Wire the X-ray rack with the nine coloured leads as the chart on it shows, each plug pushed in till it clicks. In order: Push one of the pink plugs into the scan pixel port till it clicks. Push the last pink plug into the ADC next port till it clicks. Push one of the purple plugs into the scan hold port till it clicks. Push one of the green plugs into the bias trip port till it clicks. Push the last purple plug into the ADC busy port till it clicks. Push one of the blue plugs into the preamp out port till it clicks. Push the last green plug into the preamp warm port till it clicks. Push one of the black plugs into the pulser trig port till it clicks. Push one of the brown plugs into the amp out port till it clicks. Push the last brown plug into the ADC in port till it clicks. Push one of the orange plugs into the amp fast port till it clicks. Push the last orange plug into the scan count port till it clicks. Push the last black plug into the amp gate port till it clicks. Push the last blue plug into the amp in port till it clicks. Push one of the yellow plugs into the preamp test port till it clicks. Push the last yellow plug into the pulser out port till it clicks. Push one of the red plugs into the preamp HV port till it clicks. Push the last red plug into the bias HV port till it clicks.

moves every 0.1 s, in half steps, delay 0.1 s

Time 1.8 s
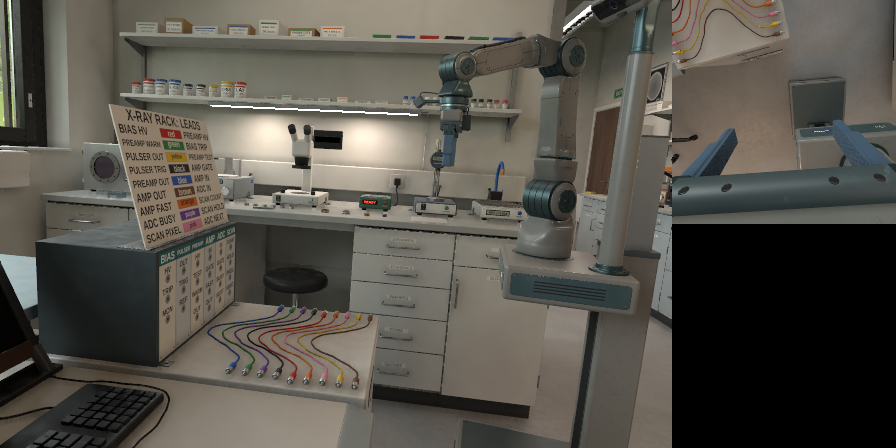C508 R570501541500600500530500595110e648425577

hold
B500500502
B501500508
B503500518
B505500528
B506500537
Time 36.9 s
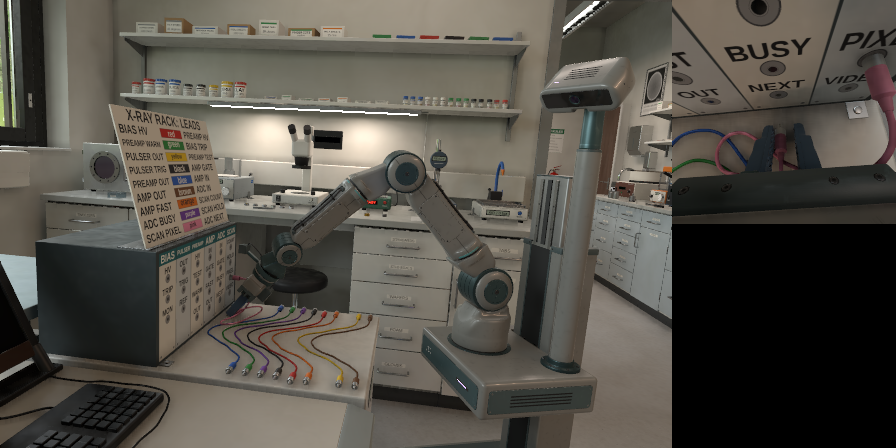C508 R437606545439579510516500599022e543505537

hold
hold
hold
R502500499498502487500
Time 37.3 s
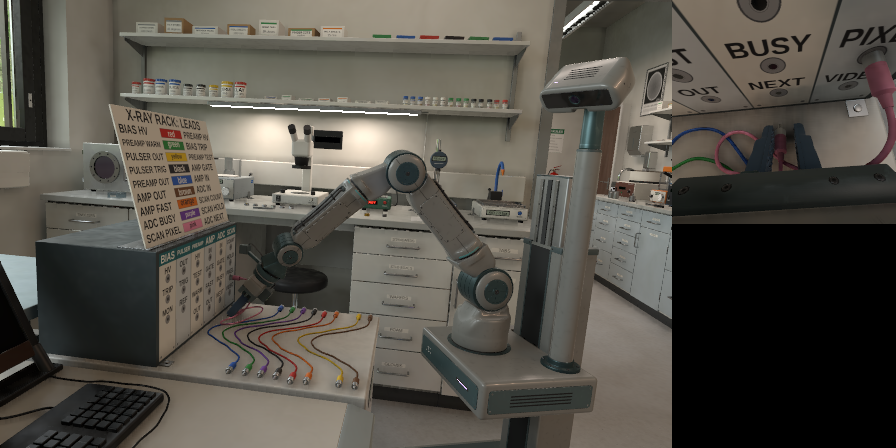C508 R437606545440579510516500599022e543505537

R502498496495504474500
R503496498494506468500e480512546
R505496497494506468500
R505496497494506468500
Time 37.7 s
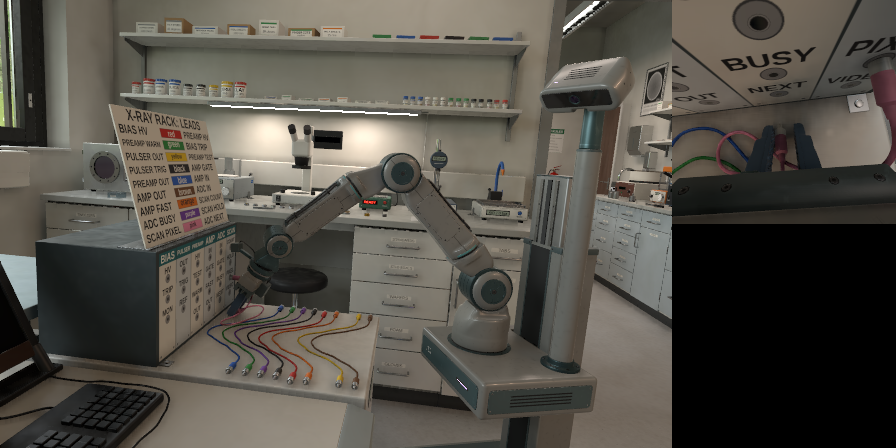C508 R438605544458590508520500598022e539507545

R504498495496506472500
R502498496498504482500
hold
R501498502499500498500
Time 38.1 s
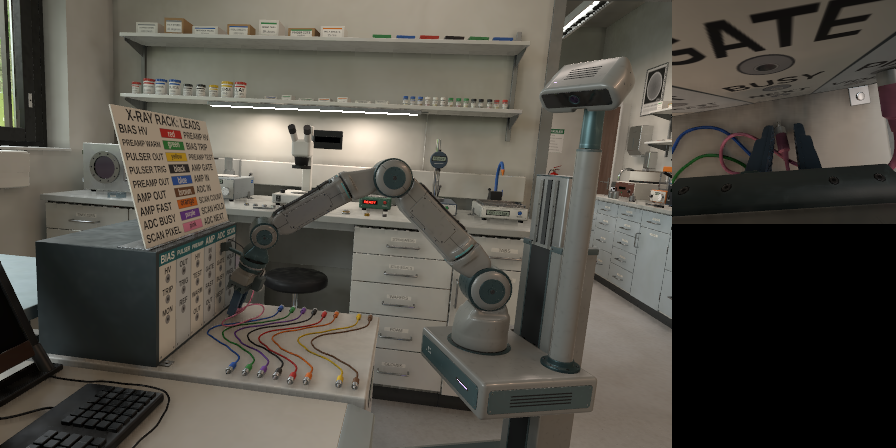C508 R438605544468595508522500598022e536510546

hold
R498500501500500500478
hold
hold
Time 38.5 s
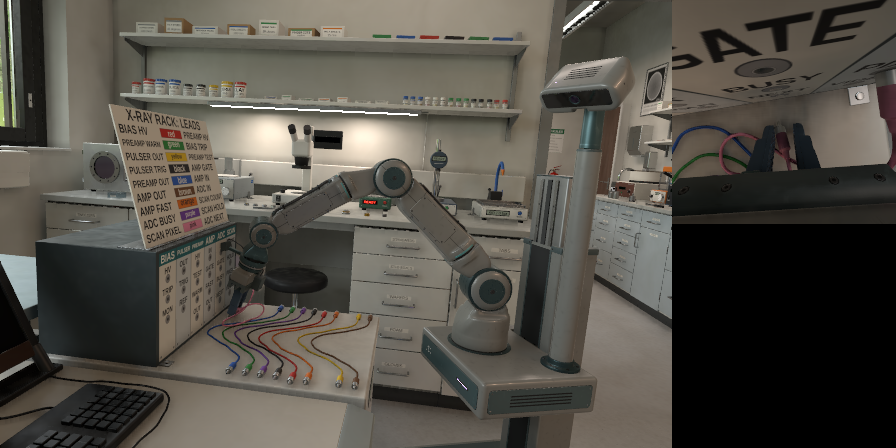C508 R438605544469595507522500598012e536510547

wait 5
R501500502
hold
hold
hold
R500500500500500500510
R500500500500500500505
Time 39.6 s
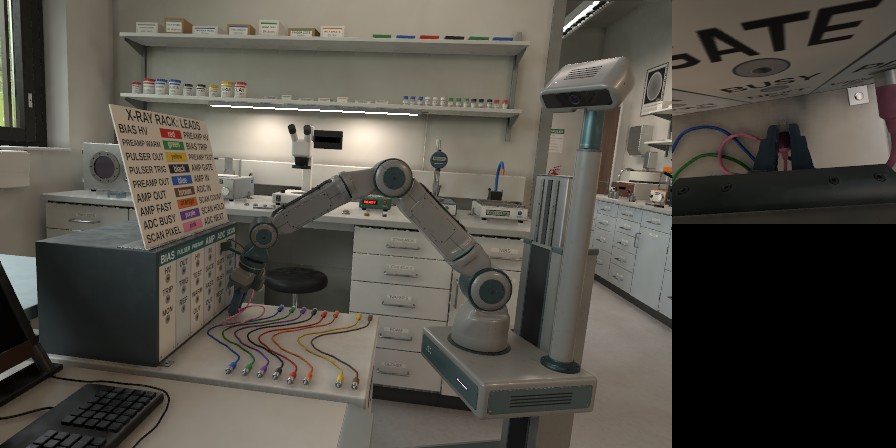C508 R438605544468595507522500598013e536510547

R504498499499500496500
R509496499496500491500
R509496499497500488500
R509498499497500488500
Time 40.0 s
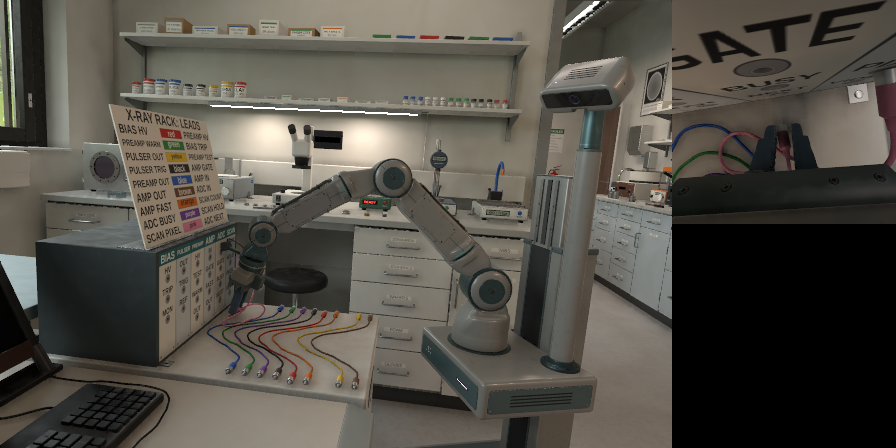C508 R440604544473596506522500598017e535511548

hold
hold
hold
hold
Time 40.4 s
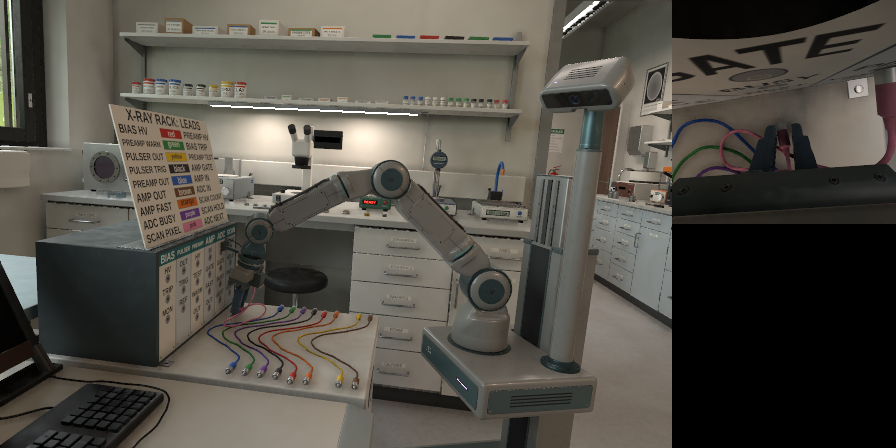C508 R440604544476597505522500598017e535511548

R503500501
R503502501500500500483
hold
hold
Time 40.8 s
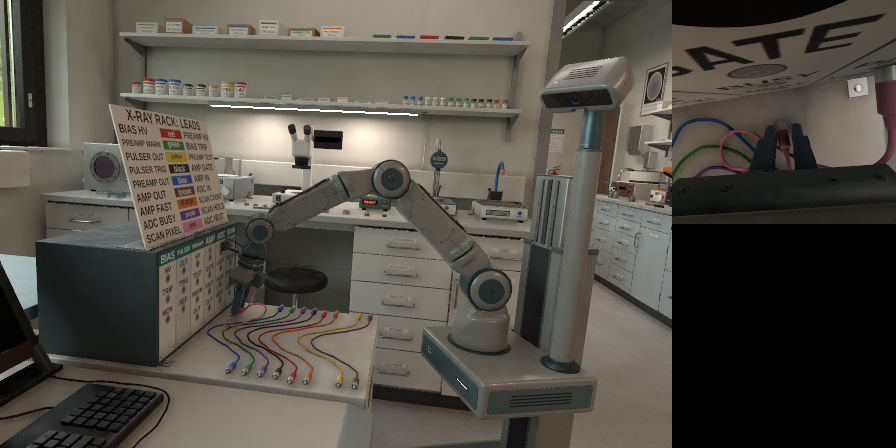C508 R441604544476597505522500598012e535511548

hold
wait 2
R502494499503498512500
R503486501505496526500
R503478501506494532500
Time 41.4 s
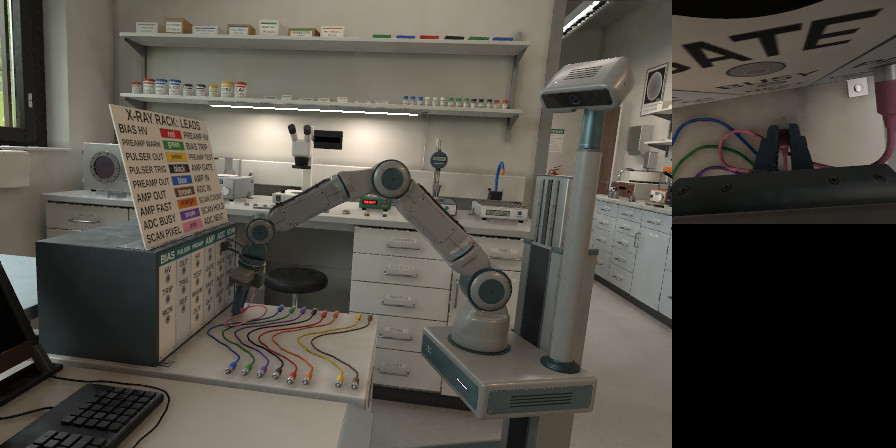C508 R441603544469595507521500598012e538508547

R501478502506494532500
R496482501506494532500
R496482501505494533500
R489484502505494533500
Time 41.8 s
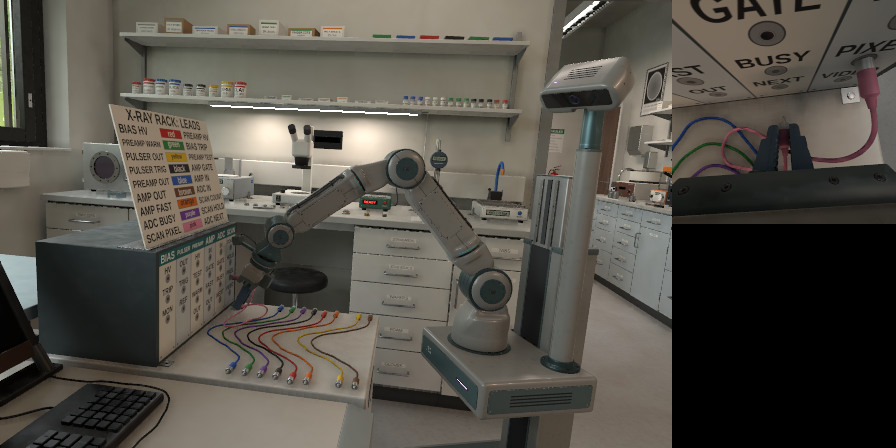C508 R440600544448585509516500599012e545502544

R488486503505494533500
R485490503504494531500
R486492504504496528500
R491494504503498519500
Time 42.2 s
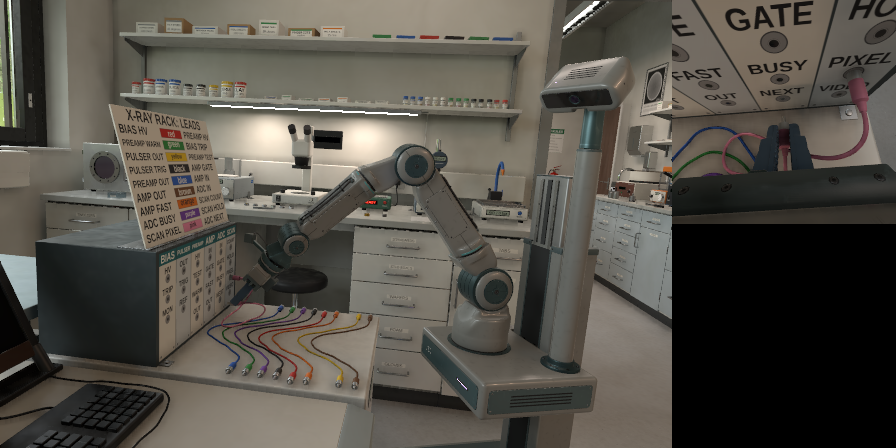C508 R438597545431572508513500599012e548501535

hold
hold
hold
hold
